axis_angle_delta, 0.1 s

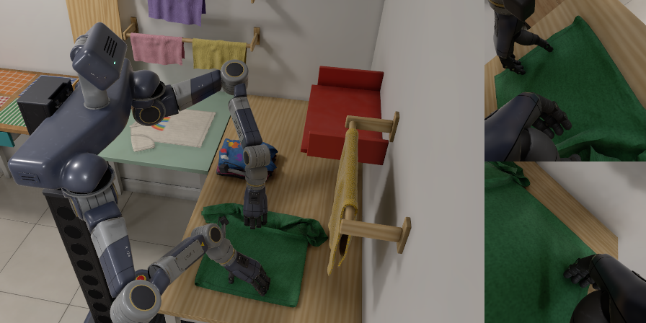R 467 -141 816, 0 0 -100, 100 1 0, 85, tips 15 -3 124, 21 97 125, 4 97 125, -13 97 122, -28 98 106. L 441 78 877, -3 37 -93, -8 92 37, 35, tips 15 -22 124, 21 -71 125, 4 -72 125, -12 -73 122, -28 -74 109. Base. Camera 591 -945 1982, -13 75 -64, 99 17 0

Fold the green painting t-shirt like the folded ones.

right position: 0.0 -0.2 -0.2; rotation: 0.05 1.00 -0.01 0.3; gripper: 8.5; thumb: 0.0 0.0 0.0; index: 0.0 -0.1 0.0; middle: 0.0 0.0 0.0; ring: 0.0 0.0 -0.1; little: 0.0 0.0 0.0
left position: 0.0 0.0 0.0; gripper: 3.4; thumb: 0.0 0.0 0.0; index: 0.0 -0.1 0.0; middle: 0.0 -0.1 0.0; ring: 0.0 0.0 0.0; little: 0.0 0.0 0.0
